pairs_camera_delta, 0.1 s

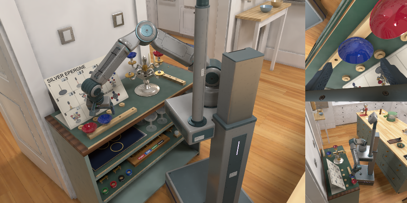R -257 57 1248, 7 53 84, -100 5 5, 94. Base. Camera 839, -7 -83 -55

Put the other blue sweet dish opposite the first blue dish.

position x=+0 y=+9 z=+6 rotation rx=-0.1 ry=+0.0 rz=+0.0 | base forward=+0 left=+0 turn_left=+0.0
